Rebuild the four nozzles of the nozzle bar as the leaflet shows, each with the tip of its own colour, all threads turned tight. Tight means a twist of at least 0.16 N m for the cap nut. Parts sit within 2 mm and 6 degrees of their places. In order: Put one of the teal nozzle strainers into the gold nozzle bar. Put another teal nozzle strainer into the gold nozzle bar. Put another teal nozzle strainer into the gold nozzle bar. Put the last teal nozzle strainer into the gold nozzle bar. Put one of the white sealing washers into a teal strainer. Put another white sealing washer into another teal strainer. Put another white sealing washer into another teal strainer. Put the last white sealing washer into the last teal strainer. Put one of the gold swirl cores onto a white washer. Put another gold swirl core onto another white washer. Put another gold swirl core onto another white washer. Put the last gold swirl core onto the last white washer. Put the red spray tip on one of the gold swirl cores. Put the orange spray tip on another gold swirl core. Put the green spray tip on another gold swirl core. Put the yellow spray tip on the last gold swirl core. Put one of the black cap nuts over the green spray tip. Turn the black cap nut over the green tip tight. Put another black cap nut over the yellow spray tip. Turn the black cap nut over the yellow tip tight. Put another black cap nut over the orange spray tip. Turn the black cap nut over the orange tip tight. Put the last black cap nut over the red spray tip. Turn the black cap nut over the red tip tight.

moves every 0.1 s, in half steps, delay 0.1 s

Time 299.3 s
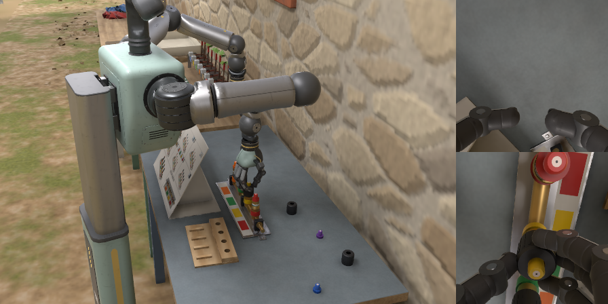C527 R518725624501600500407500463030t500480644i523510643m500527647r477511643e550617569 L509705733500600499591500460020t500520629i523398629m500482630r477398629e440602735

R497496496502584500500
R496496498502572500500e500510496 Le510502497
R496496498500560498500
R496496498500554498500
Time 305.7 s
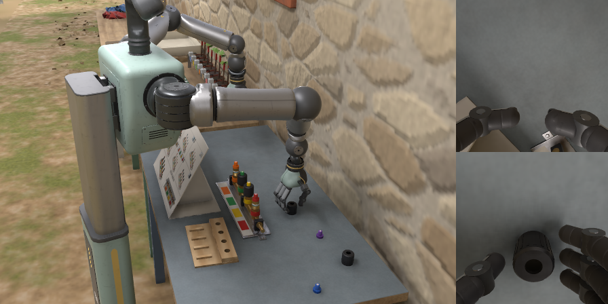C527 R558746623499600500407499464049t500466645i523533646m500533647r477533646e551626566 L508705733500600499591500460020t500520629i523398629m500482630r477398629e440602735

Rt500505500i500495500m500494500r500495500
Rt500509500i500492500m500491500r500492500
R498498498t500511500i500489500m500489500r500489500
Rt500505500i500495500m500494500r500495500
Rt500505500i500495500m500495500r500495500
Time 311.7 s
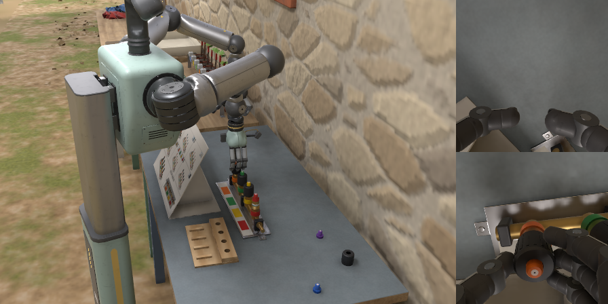C527 R507725663500600499516499401031t500477645i523519646m500525647r477520646e529609607 L508705733500600499591500460020t500520629i523398629m500482630r477398629e440602735

R498500498500608498500
R498500498502608498500i500499500m500491498
R498500498502606498500m500490498
R500500498500608498500e507532493 Le506502499
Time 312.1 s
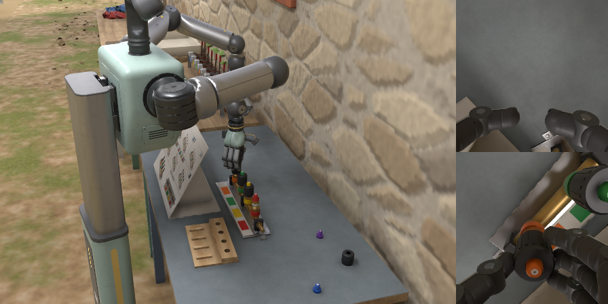C527 R507725663500600499443500418031t500477645i523519646m500525647r477520646e533617604 L508705733500600499591500460020t500520629i523398629m500482630r477398629e440602735

R498500498500608498500m500492499
R499498496502608498500e505514495
R499498496502608498500e502500498 Le506504499
R499500496500606498500e498496502 Le506504499
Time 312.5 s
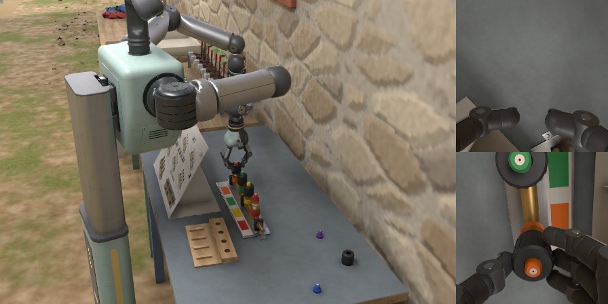C527 R507725663500600499401500486031t500476645i523518646m500524647r477520646e534622603 L508705733500600499591500460020t500520629i523398629m500482630r477398629e440602735

R499500496500606500500i500501500m500493498e500502500 Le506504499
R499498494502608498500e502502498
R497498494502608498500e502506496
R497500496500608498500e500502502 Le506502499
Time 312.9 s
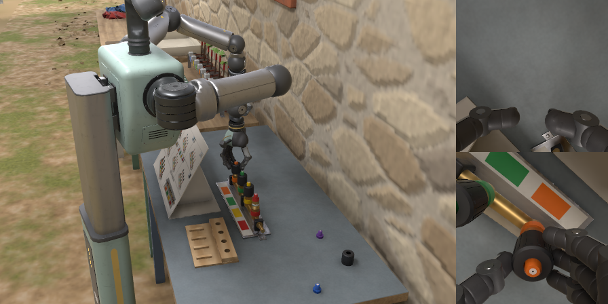C527 R507725662500600499421501562031t500476645i523519646m500524647r477520646e534622602 L508705733500600499591500460020t500520629i523398629m500482630r477398629e440603735

R497500496500608498500e495496505
R495498495502608498500e500500500
R495498495502608498500m500492498e500502500 Le504502499
R497498496500604500500t500504499m500494499e500506502
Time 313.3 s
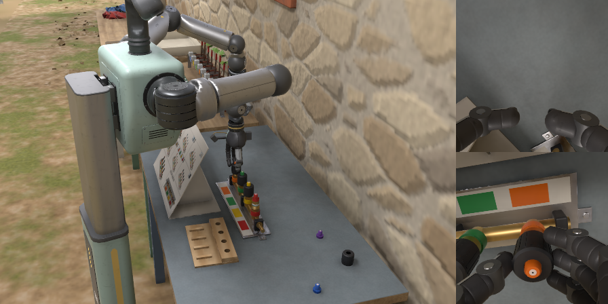C527 R507725662501600499491501600031t500476645i523519646m500524647r477520646e534622602 L508705733500600499591500460020t500520629i523398629m500482630r477398629e440603735

R496498498500590500500t500501500m500498500
R496498498500568498500t500499500m500499500
R496498498500538498500i500501500m500500499r500501500
Rt500498500i500502500m500500499r500502500
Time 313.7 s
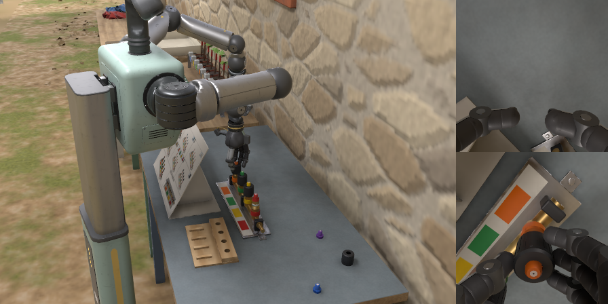C527 R507725662500600499554501584033t500475646i523519646m500526648r477520646e535624602 L508705733500600499591500460020t500520629i523398629m500482630r477398629e440603735

R500500496500502500500m500500499
Rt500496500i500504500m500502500r500504500
Rt500494500i500508500m500506500r500507500
Ri500508500r500507500
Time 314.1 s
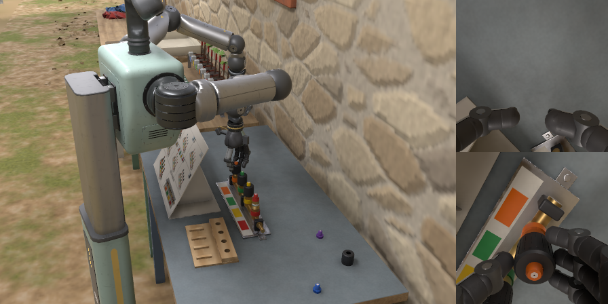C527 R506725662500600499559501581036t500474646i523521646m500527647r477522646e535625602 L508705733500600499591500460020t500520629i523398629m500482630r477398629e440603735

Rm500503499r500506500
Rt500498499m500500499
R498498498500488500500i500502500m500498499
R498498498500464500500m500499500e498484504
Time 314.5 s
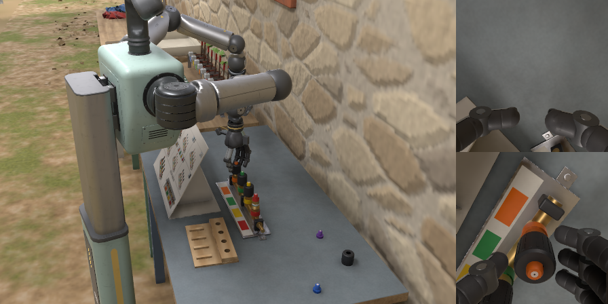C527 R506725662500600499559501581045t500469645i523529646m500531647r477529646e535625602 L508705733500600499591500460020t500520629i523398629m500482630r477398629e440603735

R500498496500438502500 Le506498497
R500496496500414502500
R502496498500400502500
R500502496500394502500
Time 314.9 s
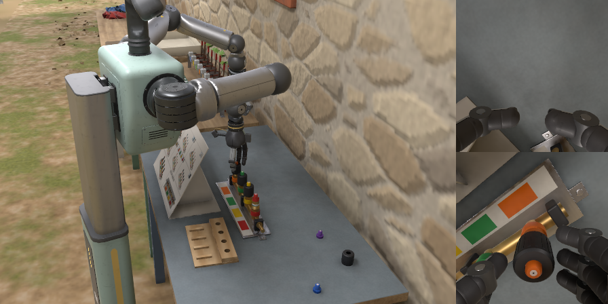C527 R507725662500600499519501598045t500468645i523530646m500530647r477530646e534620603 L509705733500600499591499460020t500520629i523398629m500482630r477398629e440602735

R502498498500394502500
R502498498500394502500e486466512
R500500498500394502500
R500498498500396502500
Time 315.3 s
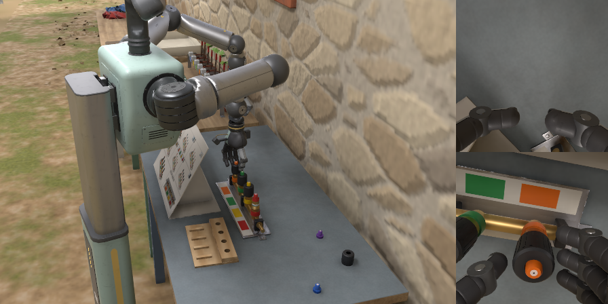C527 R507725662500600499442501582045t500468645i523530646m500530647r477530646e532613605 L508705733500600499591500460020t500520629i523398629m500482630r477398629e440602735

R500498498500394502500
R500498498500394502500e489482509
R498498500500394502500e495498505
R498498500500394502500e498504504
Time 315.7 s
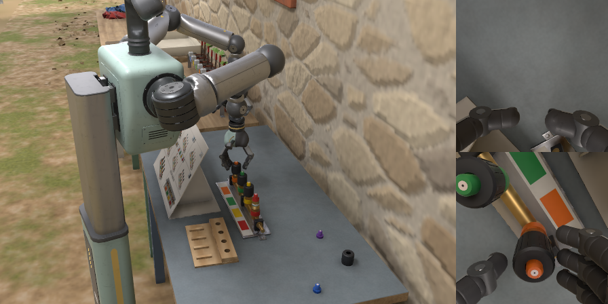C527 R507725662500600499401500515045t500468645i523530646m500530647r477530646e529608607 L508705733500600499591500460020t500520629i523398629m500482630r477398629e440602735

R498500500500396502500e498504504
R498498500500394500500e498506504
R496498498500394500500e495502505
R496498498500394502500e495502505
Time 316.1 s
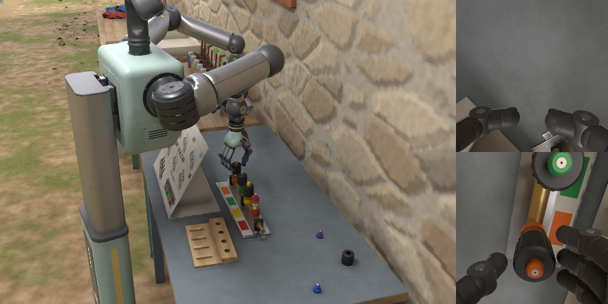C527 R507725663500600499420500440045t500468645i523530646m500530647r477530646e529608608 L508705733500600499591500460020t500520629i523398629m500482630r477398629e440602735

R498498498500394502500e502504498
R498498498500394502500e500502500
R499498496500394502500e498504504
R497498496500394502500e495500505
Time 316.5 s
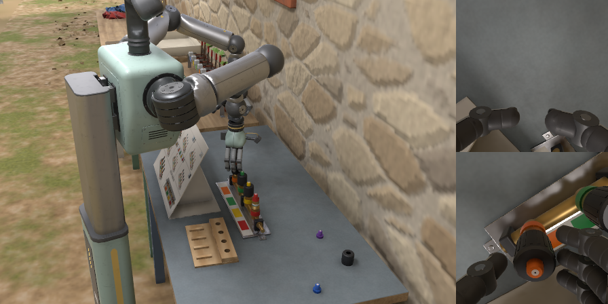C527 R507725663500600499488499401045t500468645i523530646m500530647r477530646e528608608 L508705733500600499591500460020t500520629i523398629m500482630r477398629e440602735

R497500496500394502500e498504504
R497498496500394500500e500508502
R497498496500394502500e502504498
R499498496500394502500e500502500
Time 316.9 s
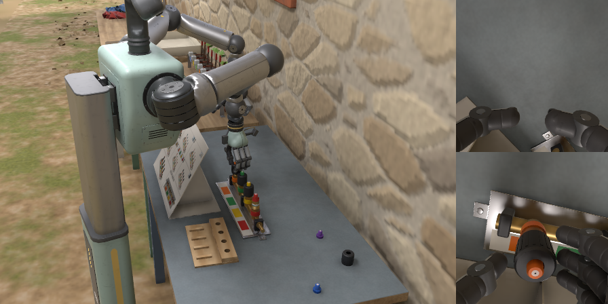C527 R506725663500600499563499422045t500468645i523530646m500530647r477530646e528608608 L508705733500600499591500460020t500520629i523398629m500482630r477398629e440602735

R500498496500394502500e500500500
R499498494500394502500e496496503
R499498494500404500500t500503500i500498500m500497500r500497500
R499498496500418500500t500505500i500494500m500493500r500496500
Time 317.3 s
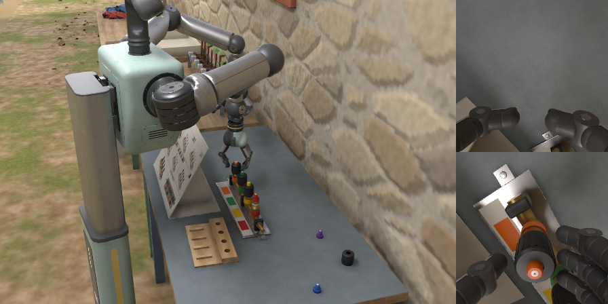C527 R506725662500600499600500491045t500468645i523530646m500530647r477530646e528607608 L508705733500600499591500460020t500520629i523398629m500482630r477398629e440602735

R500498496500446500500m500495500r500496500
R498500498500476502500t500505500m500495500r500496500
R498498498t500505500i500496500m500501500r500496500
R498498498500500500500i500496500r500496500
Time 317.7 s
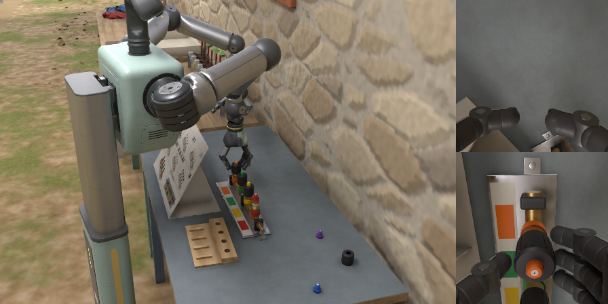C527 R506725662500600499594500533037t500473645i523525646m500527647r477526646e526604609 L508705733500600499591500460020t500520629i523398629m500482630r477398629e440602735

Rt500504500r500496500
Rt500505499m500495499r500498500
R499498496500512500500t500513495i500495498m500490497r500495498
R500498498500536500500t500519492i500492497m500486496r500492497
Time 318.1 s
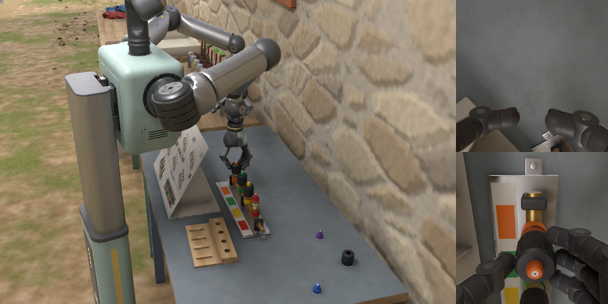C527 R506725662500600499594500533034t500476645i523521646m500528647r477522646e526604609 L508705733500600499591500460020t500520629i523398629m500482630r477398629e440602735

R500498498500562498500t500516494i500494498m500487497r500494498
R500498500502586498500i500495499m500486497r500495499
R502498500502600498500t500513496i500498500r500498500
R502498498500604498500t500511496
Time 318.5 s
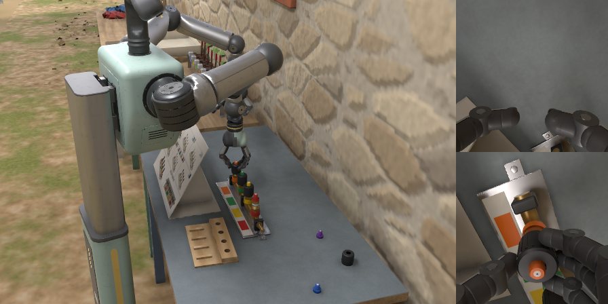C527 R506725663500600499599500490030t500480643i523515644m500528647r477515644e528608608 L508705733500600499591500460020t500520629i523398629m500482630r477398629e440602735

R500498498500604498500t500510497i500500501m500486497r500501501
R500498498500604498500t500508498i500501501m500489498r500502501
R500498498502604498500t500507498i500502501m500490498
R500498496502606498500t500506498r500503501
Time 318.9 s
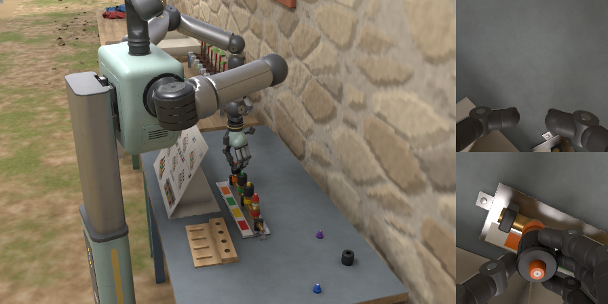C527 R506725663500600499563499422030t500479644i523515645m500527647r477515645e532616605 L508705734500600499591500460020t500520629i523398629m500482630r477398629e440602735

R499498496500606498500t500505499i500502500m500491498
R499498496500606498500t500504499i500502501r500503501e502524496
R500498496500604498500t500504499e500510498
R500498496502604498500i500502500m500493498e498496502 Le506504499
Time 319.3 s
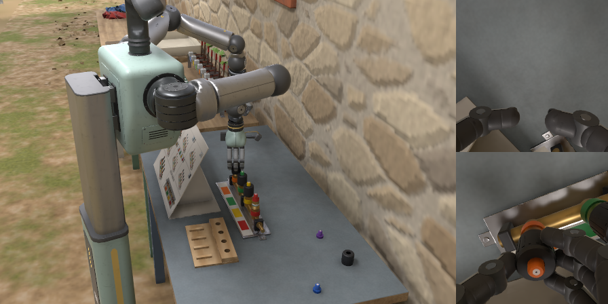C527 R507725663500600499488499401031t500478645i523517645m500527647r477518645e534622603 L508705733500600499591500460020t500520629i523398629m500482630r477398629e440602735

R500498496502606498500m500494499e500500502 Le506504499
R499498496500606498500i500501500r500501500e498500502 Le506502499
R499498496500606500500e500506502
R499498496502604500500t500506498m500494499e502500498
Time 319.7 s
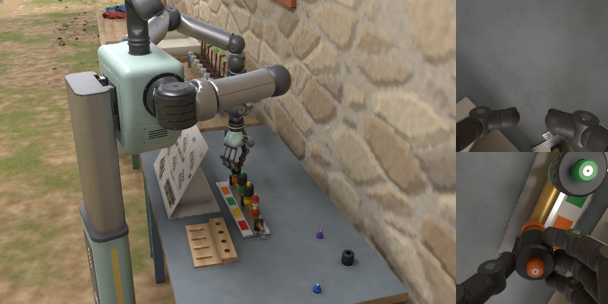C527 R507725663501600499421500439031t500477645i523518645m500526647r477519646e534622603 L508705733500600499591500460020t500520629i523398629m500482630r477398629e440602735

R499498494502604498500i500499500e502502498
R497498494500606498500t500507498r500499500e500498504
R497498496500606498500e498504504
R497498496500606498500e498500504
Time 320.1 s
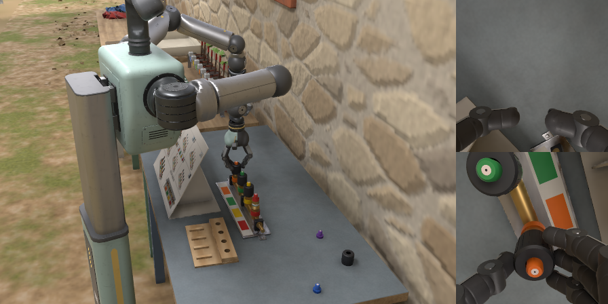C527 R507725663500600499401500514031t500477645i523518646m500526647r477519646e534622603 L508705733500600499591500460020t500520629i523398629m500482630r477398629e440602735

R495498495502604498500e500504500 Le506506499
R495498495502604498500t500506498e500500500
R495498495502606500500r500501500e502506498
R494498497500606500500i500501500e498500504
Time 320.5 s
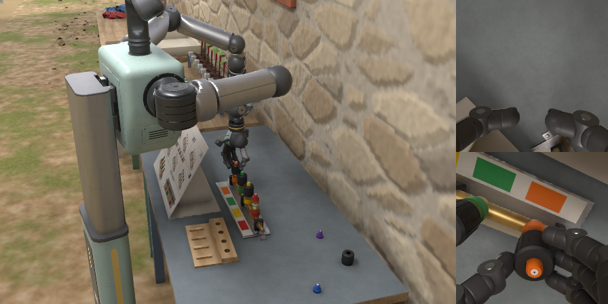C527 R507725662501600499440501580031t500477645i523518646m500526647r477519646e534622602 L508705733500600499591500460020t500520629i523398629m500482630r477398629e440603735

R494498497500604498500e495498505
R494498499502604498500e498498504 Le508502497
R496498500502598498500t500503499m500497499
R496498500500580498500t500501500i500499500m500499500
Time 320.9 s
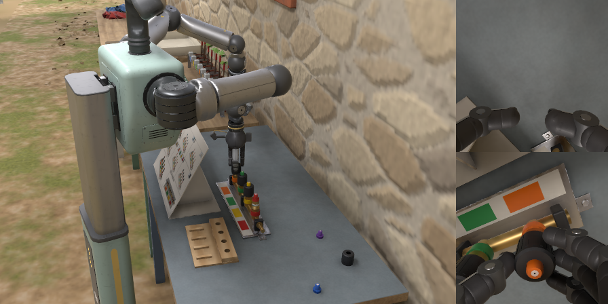C527 R507725662500600499516501599031t500477645i523519646m500526647r477519646e534622602 L508705733500600499591500460020t500520629i523398629m500482630r477398629e440602735

R496498500500554500500t500499500i500499500m500501500
R498498500502524500500i500501500r500501500
Rt500499500m500501500r500502500
Rt500499500i500503500m500501500
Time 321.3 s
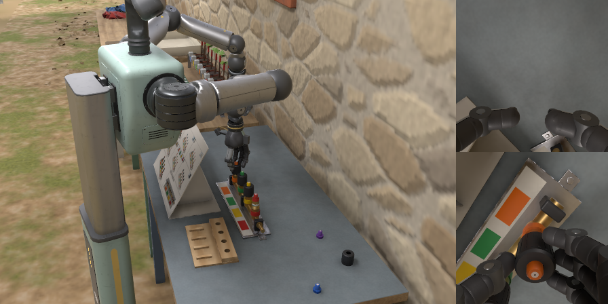C527 R506725662500600499555501584034t500476645i523518646m500527647r477520646e535625602 L508705733500600499591500460020t500520629i523398629m500482630r477398629e440602735

Rt500495500i500505500m500504500r500505500
Rt500491499i500509500m500505499r500508500
Rt500493500i500509501m500503500
Rm500501500r500506501
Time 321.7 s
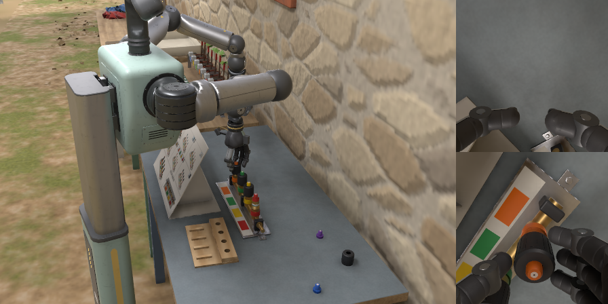C527 R506725662500600499555500584042t500471645i523525646m500531647r477525646e535625602 L508705733500600499591500460020t500520629i523398629m500482630r477398629e440603735

Rm500499500
R499498496500482500500e497492506
R500498496500458500500
R500500496500430500500
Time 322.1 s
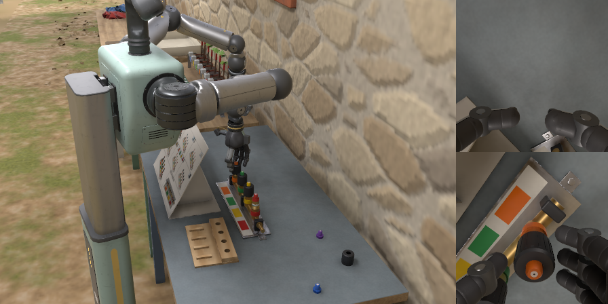C527 R507725662500600499546500589045t500468645i523529647m500531647r477530647e535624602 L508705733500600499591500460020t500520629i523398629m500482630r477398629e440602735

R500500496500408502500e493470509
R500498498498398502500
R500498498500396502500
R500500498500396502500e489470511
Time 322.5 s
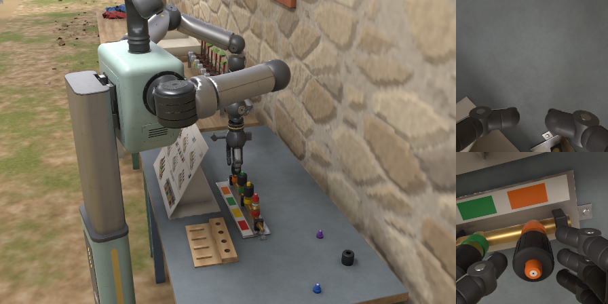C527 R507725662500600499479501598045t500468645i523529647m500531647r477530647e533618604 L508705733500600499591500460020t500520629i523398629m500482630r477398629e440602735

R502498498500394502500
R500496498500394502500
R500496498500396502500e482464514
R500500498500396500500
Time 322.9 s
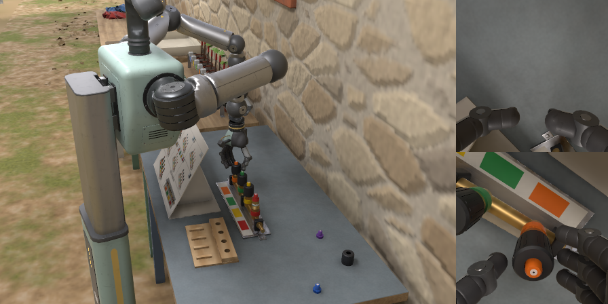C527 R507725662500600499415500553045t500468645i523529647m500531647r477530647e531612606 L508705733500600499591500460020t500520629i523398629m500482630r477398629e440602735

R500498500500396500500e491488507
R498498500498396502500e502510500
R498500498498394502500e500508502
R498500498500394502500e498502504
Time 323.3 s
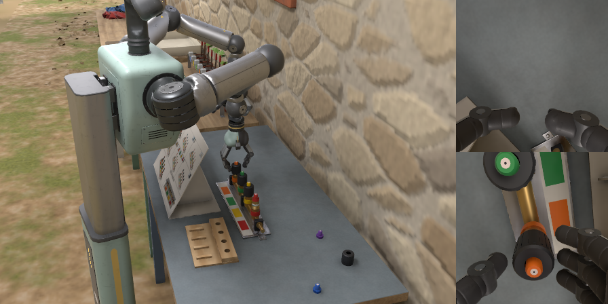C527 R507725663500600499403500477045t500468645i523529647m500531647r477530647e529608607 L508705733500600499591500460020t500520629i523398629m500482630r477398629e440603735

R498498500500396502500e498504504
R496498500500396502500e500506502
R496498498500396502500e498506504
R498498498500394502500e500500500
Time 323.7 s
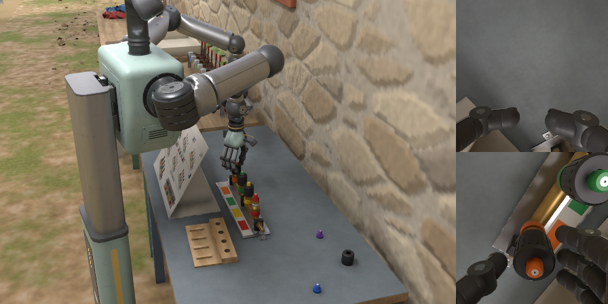C527 R507725663500600499448499415045t500468645i523529647m500531647r477530647e529608608 L508705733500600499591500460020t500520629i523398629m500482630r477398629e440602735

R499498496500394502500e498498502
R497498496500394500500e498504504
R496498498500396500500e498502504
R497498496500394502500e500500500
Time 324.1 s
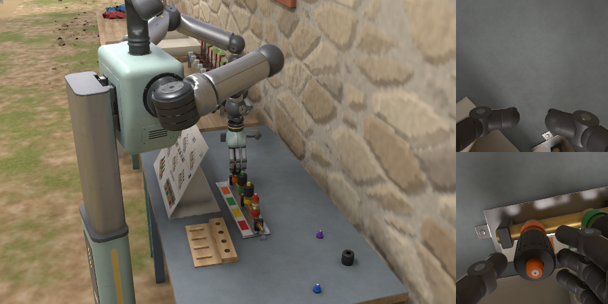C527 R506725663500600499525499403045t500468645i523529647m500531647r477530647e528608608 L508705733500600499591500460020t500520629i523398629m500482630r477398629e440602735

R499498496500394502500e502506498
R499498496500394502500e502504498
R499498494500396502500e500500500
R499498494500396502500e498498502
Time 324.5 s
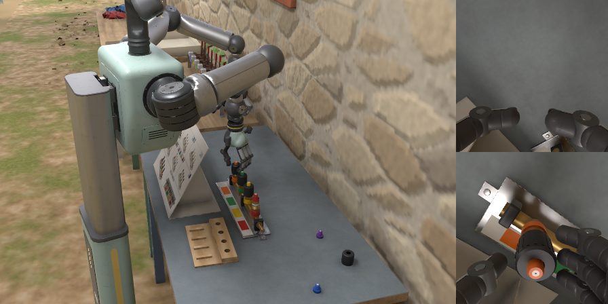C527 R506725663500600499587500450045t500468645i523529647m500531647r477530647e529608608 L508705733500600499591500460020t500520629i523398629m500482630r477398629e440603735

R499500496500396502500t500501500i500499500m500498500r500499500e493498507
R499498496500408500500t500504500i500495500m500495500r500495500
R499498496500428500500t500505500m500494500
R500498496500456500500t500505500i500495500m500494500r500495500
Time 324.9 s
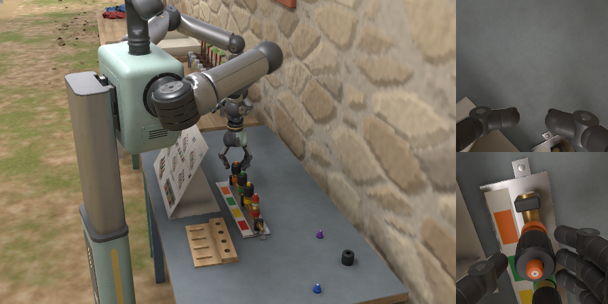C527 R506725662500600499598500520041t500470645i523527647m500528647r477527647e528606608 L508705733500600499591500460020t500520629i523398629m500482630r477398629e440602735

R500498498500482500500t500505500i500495500m500499500r500494500
Rt500505500i500495500
Rt500501500i500499500m500497499r500499500
R498498498500502500500t500506498i500498499m500494498r500498499
